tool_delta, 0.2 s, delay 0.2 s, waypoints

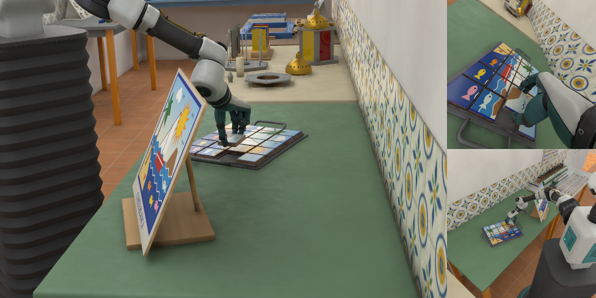R 2 481 1594, 7 99 11, 51 -13 85, 51, tips 15 13 124, 24 79 125, 6 80 125, -10 43 56, -22 42 51. Base. Camera 1341, -1 31 95, 100 4 0

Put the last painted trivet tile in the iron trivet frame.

R493475509500501498485t501513498i499493499m500494499r500500500l500500500 B500500500
